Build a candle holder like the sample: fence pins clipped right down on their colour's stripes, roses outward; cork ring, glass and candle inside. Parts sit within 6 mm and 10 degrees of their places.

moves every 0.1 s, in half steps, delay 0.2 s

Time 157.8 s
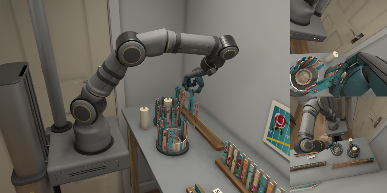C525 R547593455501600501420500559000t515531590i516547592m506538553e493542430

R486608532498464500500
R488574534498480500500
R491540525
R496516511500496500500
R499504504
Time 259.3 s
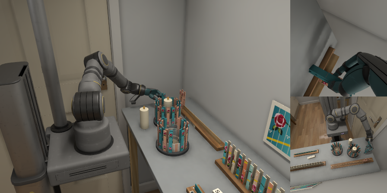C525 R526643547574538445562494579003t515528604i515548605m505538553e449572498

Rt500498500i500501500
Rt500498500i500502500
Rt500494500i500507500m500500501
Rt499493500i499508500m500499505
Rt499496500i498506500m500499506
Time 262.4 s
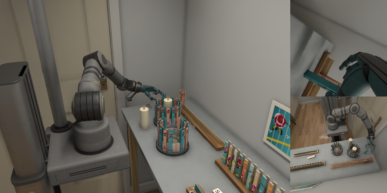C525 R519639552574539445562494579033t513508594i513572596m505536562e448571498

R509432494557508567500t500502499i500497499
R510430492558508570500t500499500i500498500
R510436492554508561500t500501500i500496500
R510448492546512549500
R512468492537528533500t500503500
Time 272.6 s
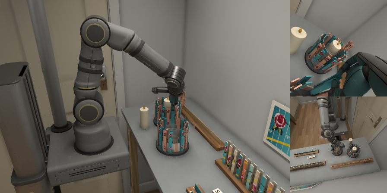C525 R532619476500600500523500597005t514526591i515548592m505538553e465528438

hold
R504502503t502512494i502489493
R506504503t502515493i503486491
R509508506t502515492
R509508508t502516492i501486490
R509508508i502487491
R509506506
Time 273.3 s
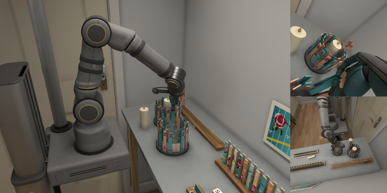C525 R533619476500600500523500597002t514527590i516546591m505538553e466528439

R506504503500498500500
hold
hold
hold
hold
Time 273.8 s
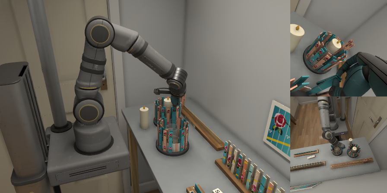C525 R534621477500600500522500597001t515529590i516546591m505538553e468529439

R501498496
R501498492
R502500490
R504506491
R503516492
R503528496
R502538498
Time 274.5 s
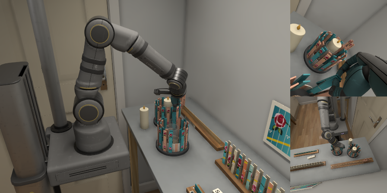C525 R534621476500600500522500598001t515529590i516546591m505538553e468529439

R502544500
R502544500
R502540500
R500530500
R500520500
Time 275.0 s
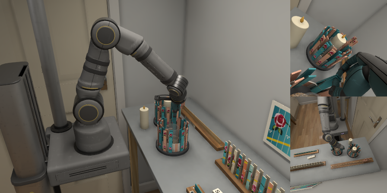C525 R535628476500600500522500598001t515529590i516546591m505538553e473530440

R500510500
hold
hold
Rt502511494i502490494
Rt501504498i501496498
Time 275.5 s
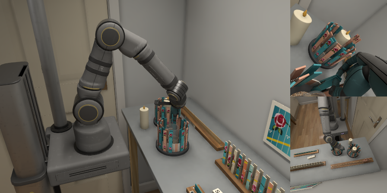C525 R534632476500600500522500597001t515529590i516546591m505538553e476531440

Rt500499500i500501500
Rt500499500
Rt500500499i500500499
Rt500499499i500500499
R502494500t499496499i499505499m500500501
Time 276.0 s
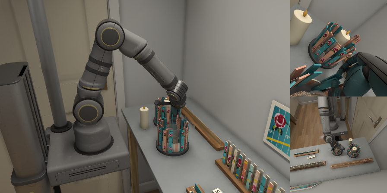C525 R534632476500600500522500597006t515525591i516550591m505538553e476531440

R502482500t499492500i499511499m500499505
R502460500t499491501i498511500m500500505
R500442500t500496500i499506500m500500505
R500430498t500501500i499501501m500500505
R500428498i500499501
R500440498m500499503
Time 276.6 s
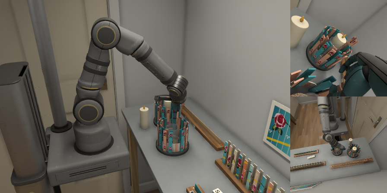C525 R535626476500600500522500598019t514517591i514560591m505538558e473530440

R502456500
R502474500
hold
hold
hold
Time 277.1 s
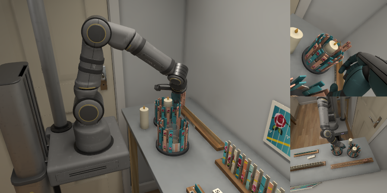C525 R535616476500600500522500597016t514519590i514560592m505536562e466528439

hold
hold
hold
R500502500
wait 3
R501492514500506500500
R502482533500516500500
R504466566500534500500
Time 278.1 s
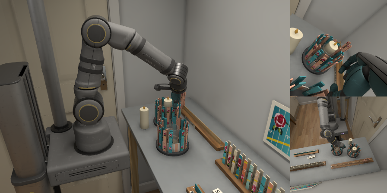C525 R534616476500600500522500598016t514519590i514559592m505536562e466528439

R505454592500550500500
R510452614500564500500
R516454623500570500500
R523466628502572498500
R531480632502568498500
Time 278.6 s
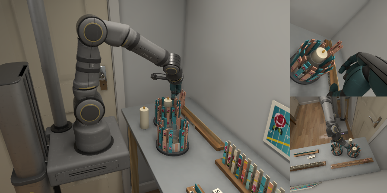C525 R535610489499600499545501589016t514519590i514559592m505536562e461528439

R539502633505564497500
R547524633502558498500
R556550628502554498500
R561570623502548498500
R559582608500542498500
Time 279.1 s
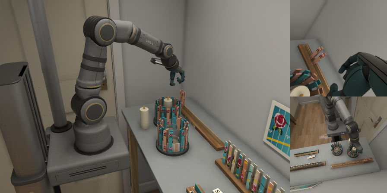C525 R541607516499600499580501560016t514519590i514559592m505536562e469530449

R551586589500534498500
R538578560500526498500
R523568531500518498500i500499500
R512556510
R504548501t500504499i501495498m500500499
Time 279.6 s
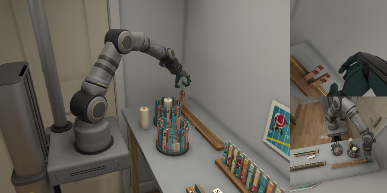C525 R552622538499600500593501536016t514519590i514559592m505536562e480545472

R503534496t500503500i500498500m500500501
Rt501504499i501496499m500500499
Rt500498501i500501501m500500501
Rt500499500
Rt500499501
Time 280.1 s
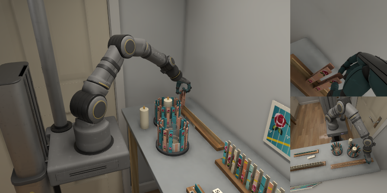C525 R553631540500600500595500532011t514522590i514556591m505536562e481550477

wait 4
R501498496
hold
hold
hold
Rt500502500i500499500
Rt500505500i500495500
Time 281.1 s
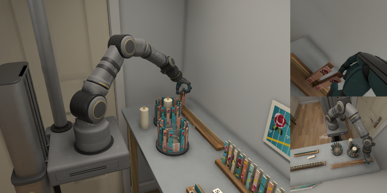C525 R553631539500600500595500531012t514522591i514557592m505536563e481550477

hold
Ri500495500
Ri500500499
Rt500501499i500501499
Rt500502499
Rt500502500
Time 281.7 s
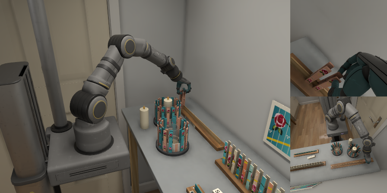C525 R553631539500600500595500531006t514527591i515554592m505536563e481550477

Rt500502500
Rt500503500
Rt500498500
Rt501502498i501495498m500500499
Rt501507496i501491496m500500497
Rt501511494i502488494
Rt501510495m500500497
Rt501511495i502489495m500500497
hold
Rt501511494m500500497
